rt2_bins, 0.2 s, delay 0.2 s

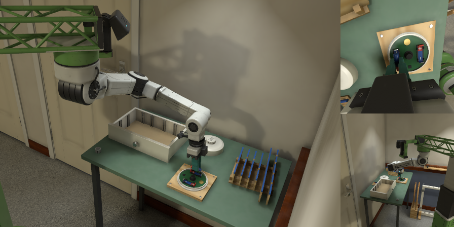R 798 -10 887, 8 -7 -99, -71 -71 -1, 12. Base. Camera 325 -1011 1826, 27 81 -52, 96 -28 6

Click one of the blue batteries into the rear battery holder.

0 128 128 128 128 128 128 255 128 128 128
